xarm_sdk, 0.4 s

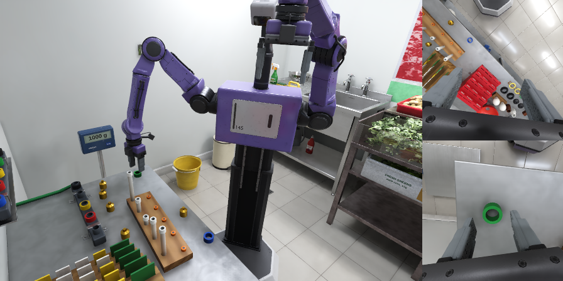R 229 -513 52, 0 0 -100, 34 94 0, 56. L 460 74 581, 0 0 -100, 0 100 0, 94. Base. Camera 1106 76 704, -87 -23 -44, -28 96 4
right.set_servo_cartesian([229.1, -513.4, 52.0, 179.8, -0.1, 159.9])
right.set_gripper_position(507)
left.set_servo_cartesian([459.7, 73.7, 581.2, 180.0, 0.0, 180.0])
left.set_gripper_position(850)
base.move(0.0, 0.0, 0.0)

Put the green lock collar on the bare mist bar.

right.set_servo_cartesian([230.0, -513.4, 17.5, 179.8, -0.2, 159.9])
left.set_servo_cartesian([459.5, 73.7, 581.2, 180.0, 0.0, 180.0])
